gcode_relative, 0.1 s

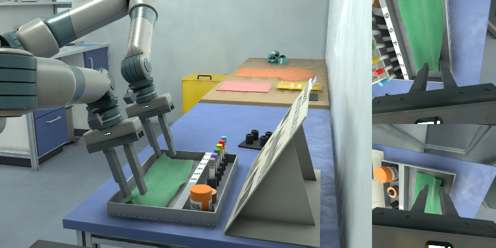R 550 -6 43, 31 1 -95, -95 -5 -31, 32. L 537 259 43, 31 2 -95, -95 -5 -31, 32. Base. Camera 940 -888 472, -27 92 -27, 96 28 -1

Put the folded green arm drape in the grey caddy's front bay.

T1 G91 G1 X3.0 Y-0.4 Z17.1 A-0.5 B2.1 C0.0 S31.6
T2 G91 G1 X3.0 Y0.5 Z17.2 A0.1 B2.2 C0.1 S32.1
